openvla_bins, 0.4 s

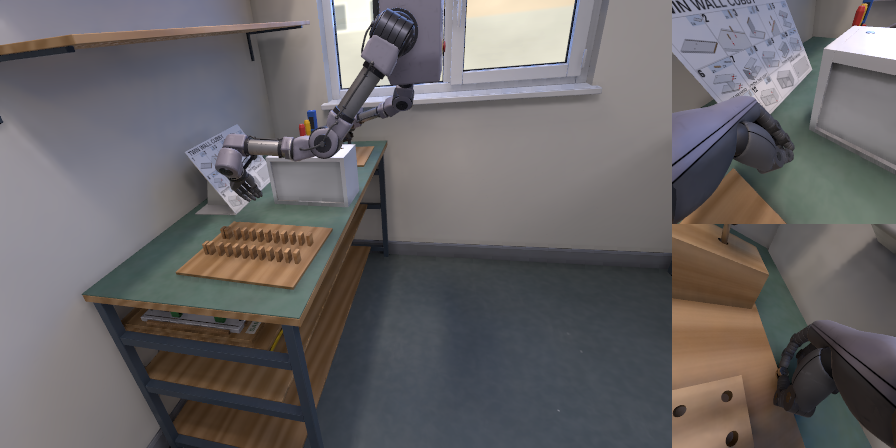R 57 -439 2092, 11 88 47, -49 -36 79, 2, tips 15 33 108, 22 56 110, 5 44 66, -12 41 58, -27 38 53. L -288 -114 1379, 54 61 58, 56 25 -79, 0, tips 15 -41 124, 21 -51 126, 5 -50 125, -11 -51 122, -29 -52 110. Base. Camera 1417, -11 -88 -47

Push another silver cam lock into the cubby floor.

125 119 117 128 128 128 0 128 128 128 128 128 128 128 129 127 128 128 128 128 128 128 128 128 128 128 128 128 0 128 128 128 128 128 128 128 128 128 128 128 128 128 128 128 128 128 128
